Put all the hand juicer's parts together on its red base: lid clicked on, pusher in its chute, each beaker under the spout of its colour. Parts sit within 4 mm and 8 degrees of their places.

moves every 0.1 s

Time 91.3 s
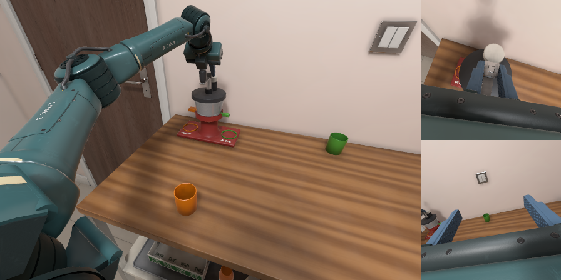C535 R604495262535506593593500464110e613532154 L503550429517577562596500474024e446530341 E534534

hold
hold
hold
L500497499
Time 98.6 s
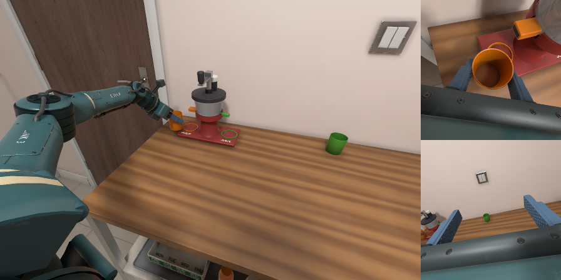C535 R604495262535506593593500464110e613532154 L470598431554571545564499424056e423546335 E534534

hold
L510501504
L520501508
L528502510
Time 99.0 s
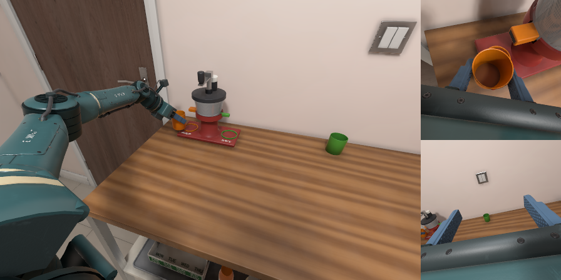C535 R604495262535506593593500464110e613532154 L475598433554571545564499423056e427546336 E534534

L528502510501500501500
L522504508
L514506506
L507507503
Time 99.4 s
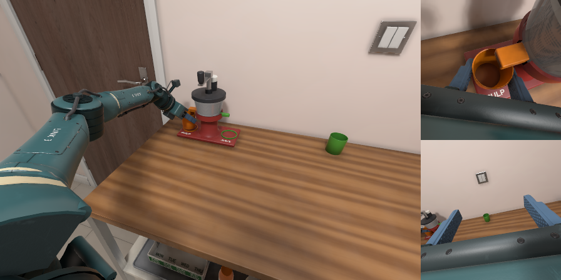C535 R604495262536506593593500464110e613532154 L484600436554571545564500423056e436548339 E534534

L503508501
L500505500
hold
hold
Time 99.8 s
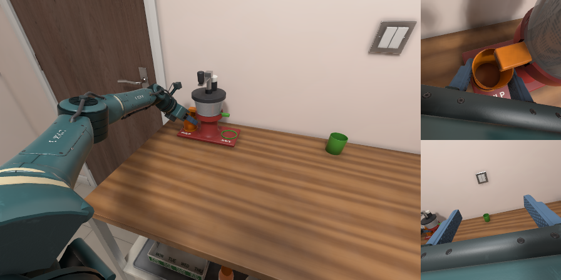C535 R604495262535506593593500464110e613532154 L485602436554571545564500423056e437549340 E534534

L500501500500500500513
hold
hold
hold
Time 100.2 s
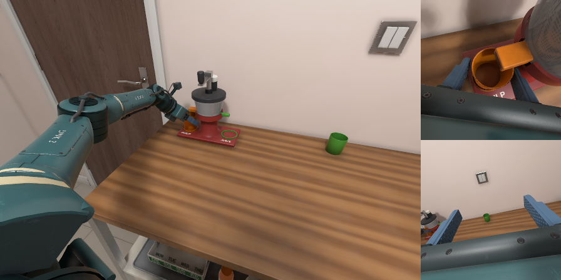C535 R604495262535506593593500464110e613532154 L485602436554571545564500423069e437549340 E534534

L496495497
L490487492
L485479485500499500500
Re500500501 L483477479499498500500e462478485
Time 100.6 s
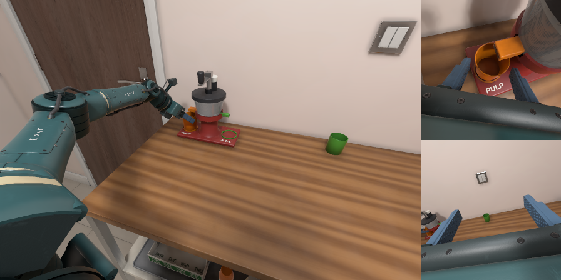C535 R604495262535506593593500464110e613532154 L480596432553571546565500424069e429545337 E534534

L484478471499496501500e458478479
L488484461498492501500
L492487453497490501500
L494488449497489501500
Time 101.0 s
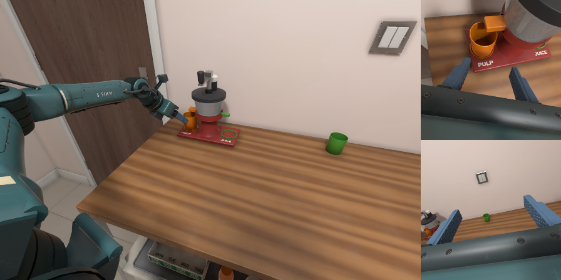C535 R604495262535506593593500464110e613532154 L475589415546573550574500433069e410538327 E534534

L494488447497488501500
L493489447497487502500
L493489453497488502500
L495491463498491501500
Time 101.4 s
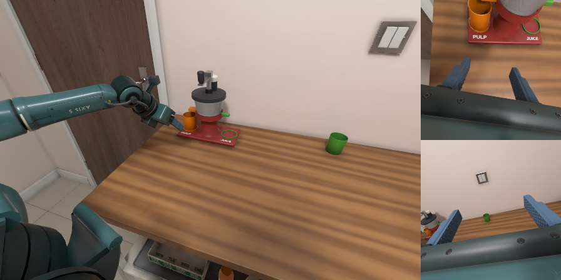C535 R604495262535506593593500465110e613532154 L471584394535576555585500447069e397542314 E534534

L497495476498495501500
L498498490499498501500
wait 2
L500500500
hold
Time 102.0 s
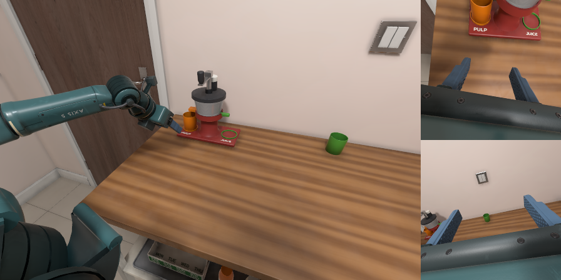C535 R604495262535506593593500464110e613532154 L471583389533577555586500449069e394544311 E534534

B500499498
B502494494
B505488487
B508481480
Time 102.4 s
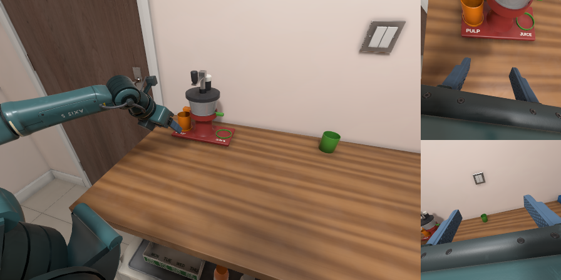C535 R604495262536506593593500464110e613532155 L471583389533577555586500449069e393544310 E534534

B510475474
B512470470
B513466466
B514464464
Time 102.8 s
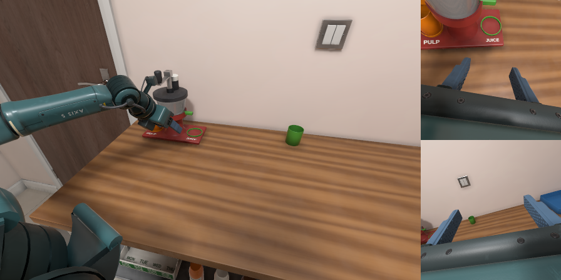C535 R604495262536506593593500464110e612532156 L471583389533577555586500449069e391544310 E534534

B513465463
B513467465
B512469468
B510474473
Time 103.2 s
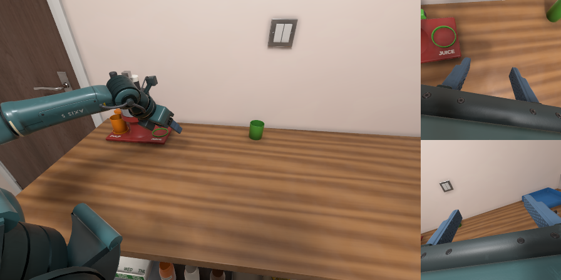C535 R604495262535506593593500465110e612532156 L470583389532577555586500449069e392544310 E534534

B508479477
B506485484
B503492492
hold
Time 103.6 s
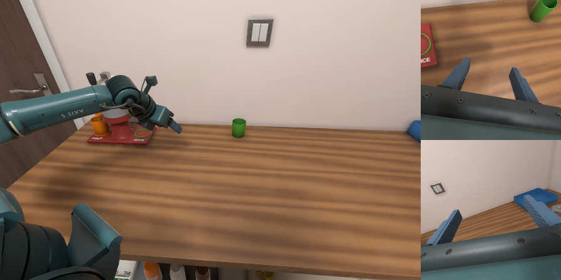C535 R604495262535506593594500465110e613532154 L470583389532577555586500449069e394544311 E534534

hold
hold
hold
hold
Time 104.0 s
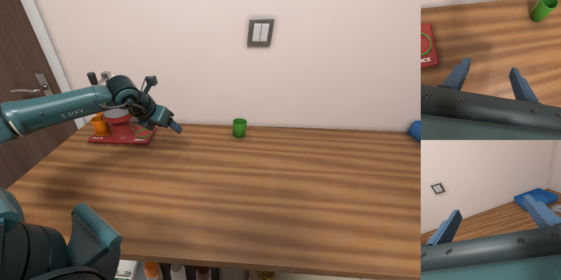C535 R604495262535506593593500464110e613532154 L471583389533577555586500449069e394544311 E534534

hold
hold
L513501507500499500513
L526503515501498500500
L539504522502497499500
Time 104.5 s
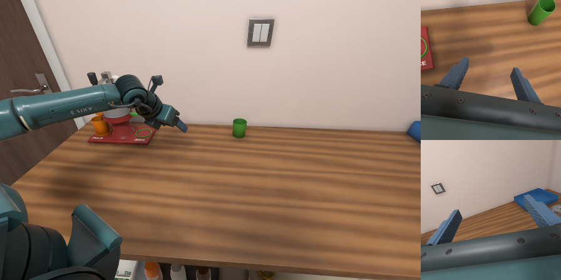C535 R604495262536506593593500464110e613532154 L476584392532576556587500450079e398541316 E534534

L546504525502496499500
L549505527502496499500
L549505527502496499500e548484533
L550504528502496499500
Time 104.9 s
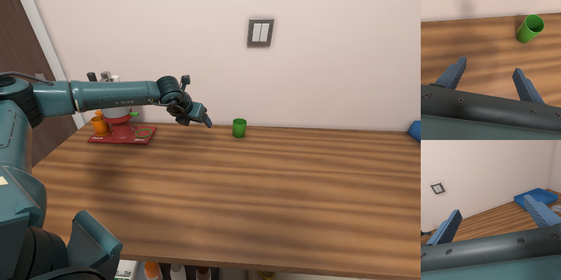C535 R604495262536506593593500464110e613532154 L496586403530575560590500456082e417534331 E534534

L550503528502496499500
L549504527502496499500
L550504528502496499500
L549504527503496499500
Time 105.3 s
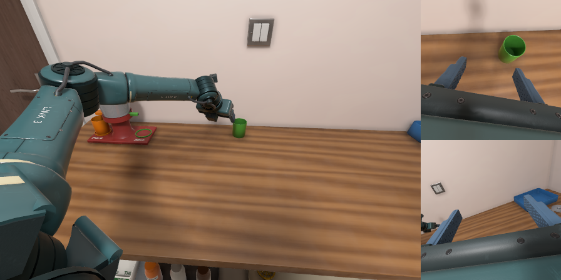C535 R604495262536506593593500464110e613532154 L517588415527573563592500461082e440533340 E534534

L548504526503496499500e560505508
L539503522502497499500
L528501516502498499500
L514501509
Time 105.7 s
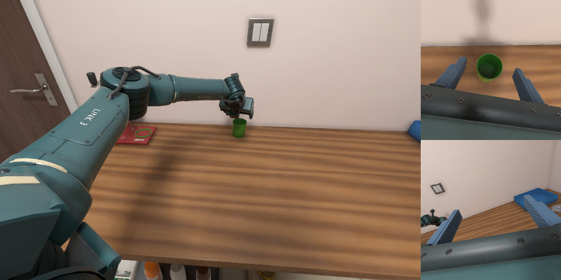C535 R604495262536506593593500464110e613532154 L534590423525571566594499465082e462536342 E534534

hold
hold
hold
hold
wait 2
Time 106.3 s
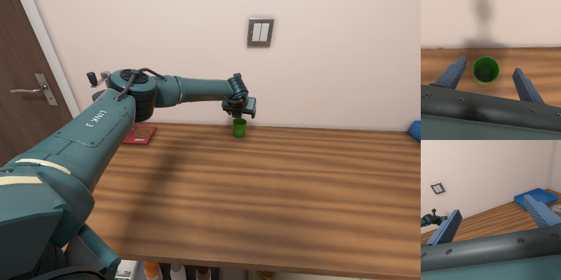C535 R604495262535506593593500464110e613532154 L536590424525570566594499465082e464537342 E534534

L499500501
hold
hold
hold
L500511503499499500500
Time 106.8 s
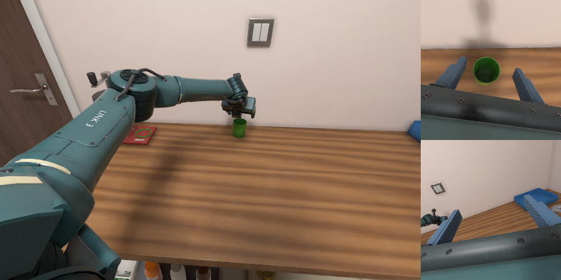C535 R604495262535506593593500464110e613532154 L535590424525570566594499465082e464537342 E534534

L499522506
L500527506
L501526505
L501524504
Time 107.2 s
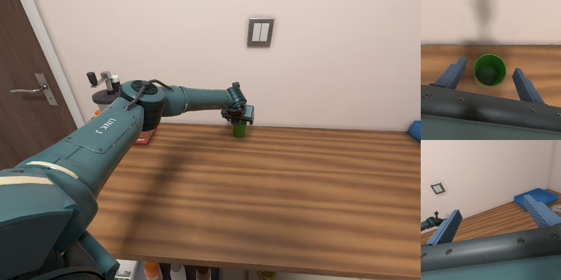C535 R604495262535506593593500464110e613532154 L535600427524571566594499466082e468543342 E534534

L501521503
L500513502
hold
hold
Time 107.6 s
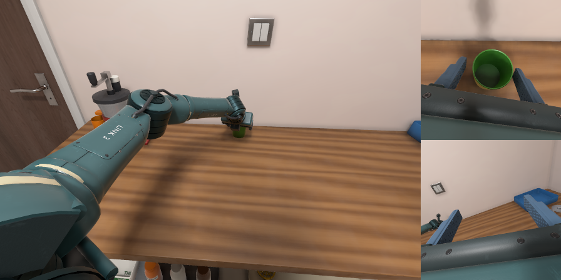C535 R604495262535506593593500464110e613532154 L536606428525571566594499466082e470546341 E534534

hold
L500500500500500500460
L500500500500500500460
L500500500500500500460
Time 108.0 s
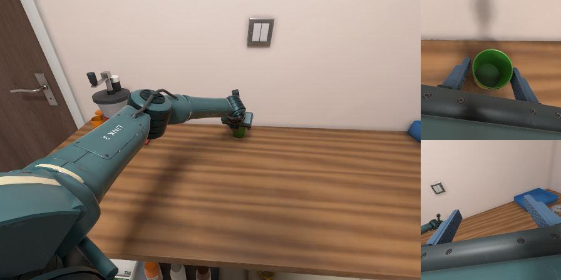C535 R604495262535506593593500464110e613532154 L536606428525571566594499466065e470546341 E534534

L500500500500500500460
L500500500500500500460
L500500500500500500490
L500499500500500500490
L496490500500498500490
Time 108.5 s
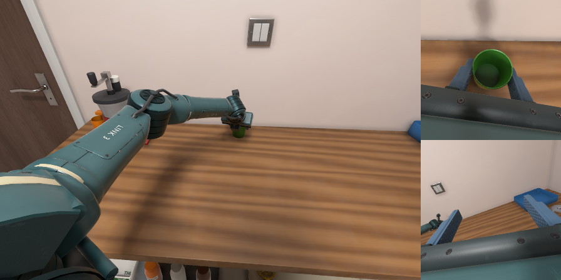C535 R604495262535506593593500464110e613532154 L536605428525571566594499466056e470546341 E534534

L488481499500496500500
L471481497500491500500
L455488495500485500500
L447492494500482500500e465483500
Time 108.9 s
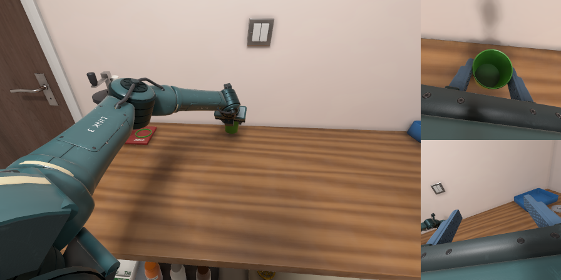C535 R604495262535506593593500465110e613532154 L524599427516571569598499479056e460540342 E534534

L445493494499481500500
L444493493499481500500
L444494493499481500500
L444495493500482500500
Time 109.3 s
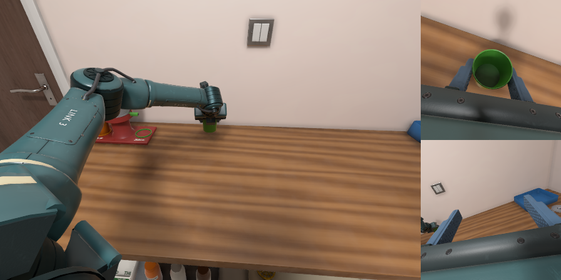C535 R604495262535506593593500465110e613532154 L501596424497571570600499506056e445535341 E534534

L444496493500482501500
L445498492500481501500
L445500492499481500500e477497493
L445503492499482500500
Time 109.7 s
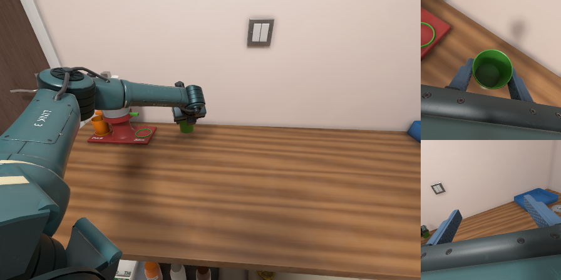C535 R604495262535506593593500465110e613532154 L477595421478571566595499533056e434535338 E534534

L445504492500482500500
L444507491500481501500
L448507492500482500500
L457506493500485500500
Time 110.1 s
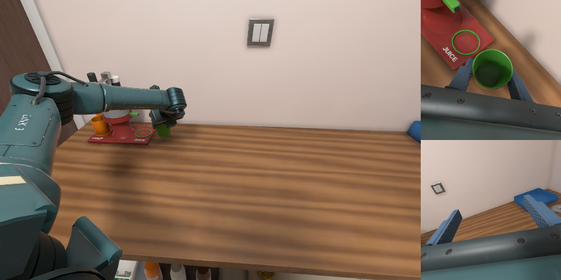C535 R604495262535506593593500465110e613533154 L454597418461571558582499557056e424536335 E534534

L469504495500489500500
L483503497
L494501499499498501500
hold
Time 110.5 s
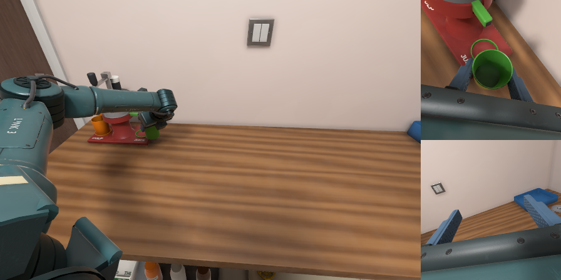C535 R604495262535506593593500464110e613532154 L445599417455571553576500565056e422537334 E534534

L501500500500500500500
hold
hold
L492500506
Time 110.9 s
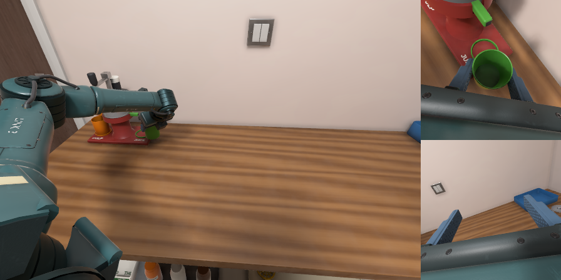C535 R604495262535506593593500464110e613532154 L445599417455571553576500565056e422537334 E534534

L483499512
L476500516
L475500517501500501500
L480502513e500500499
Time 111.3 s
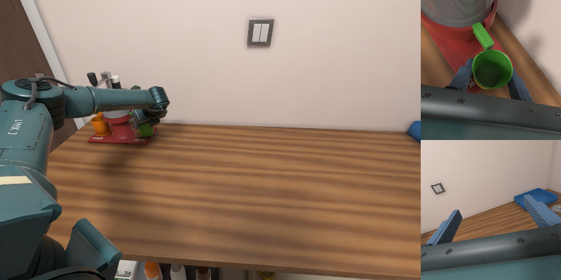C535 R604495262535506593593500464110e613532154 L436599423454571553576500565056e421538334 E534534

L487504508e502499501
L494506504
L499507501
L501506500
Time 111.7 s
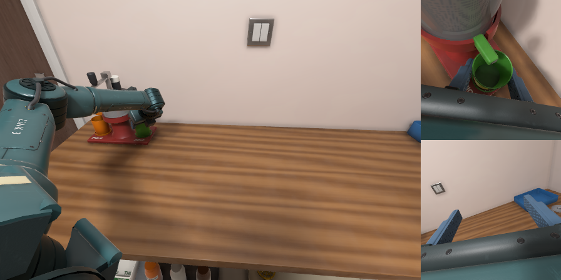C535 R604495262535506593593500464110e613532154 L433601426454571554576500565056e422538334 E534534

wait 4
L500501500
L500502500500500500514
hold
hold
hold
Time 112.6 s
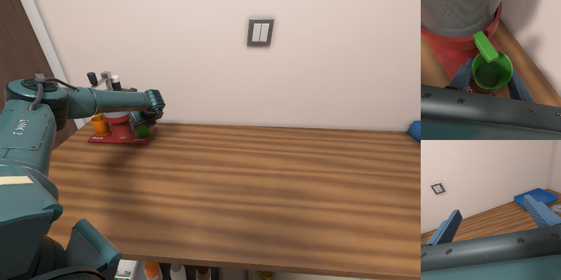C535 R604495262535506593593500464110e613532154 L433601426454571554576500565056e422539334 E534534

hold
hold
L501498499
L505491494
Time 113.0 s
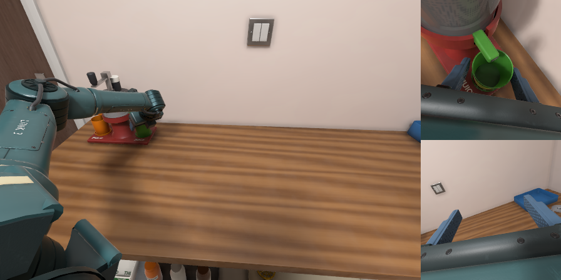C535 R604495262535506593593500464110e613532154 L433602425454571554576500565070e422539334 E534534

L510484487
L512479479500501500500
L509478473499502499500
L499483464499503499500
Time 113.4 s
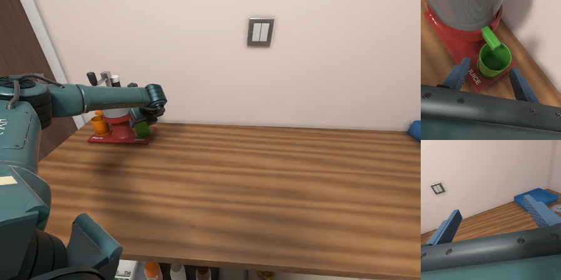C535 R604495262535506593593500464110e613532154 L437593417456571555577499563070e416536330 E534534

L488489456498505499540
L482492451498506499500
L480493451498506498500
L479494450497507499500
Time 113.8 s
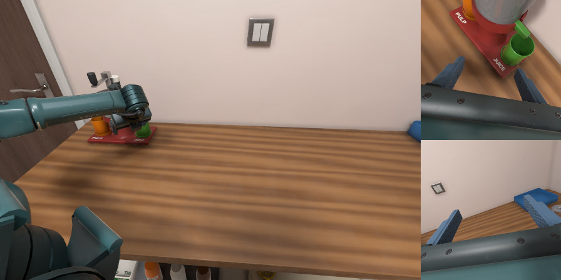C535 R604495262535506593593500465110e613532154 L431589398461573557582499557093e397543315 E534534

L479494451497507499500
L480494450498506499500e474531448
L480493450498506499500
L480494451497507499500
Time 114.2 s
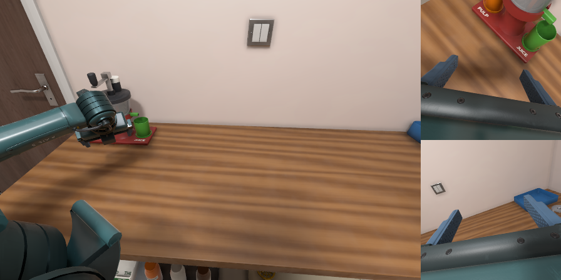C535 R604495262535506593593500465110e613533154 L422586377468575559587499549110e386555293 E534534

L480495452497506499500e489525444
L483495461498505499500e495520454
L488496472498504499500e498514466
L493498485
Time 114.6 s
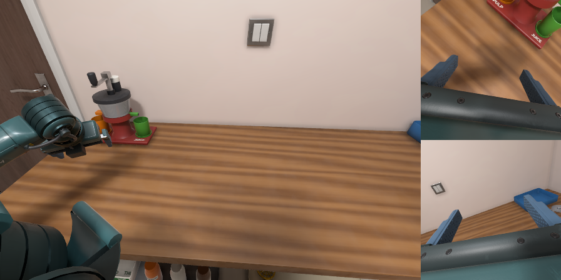C535 R604495262535506593593500464110e613532154 L415583360474577559591499541110e382563273 E534534

hold
hold
hold
hold
